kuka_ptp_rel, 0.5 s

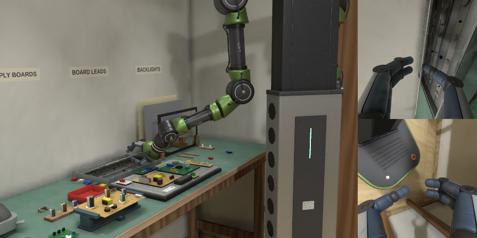R joints 31 -11 31 0 -30 -98, 127 -146 602, 13 66 -74, 39 65 65, 28, tips 0 -23 129, 12 22 131, -12 22 131. L joints 87 -12 81 33 -43 -59, 229 637 870, 65 72 -22, -16 -16 -97, 18, tips 0 19 145, 12 -17 146, -12 -16 147. Torso joints 781. Base. Camera -1396 683 1267, 98 -16 -15, -16 -99 -2

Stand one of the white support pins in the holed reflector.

R: GRIP(28.3)
L: PTP_REL {A1 -2.88, A2 0.24, A3 6.93, A4 -14.10, A5 -11.65, A6 14.14}
L: GRIP(21.6)
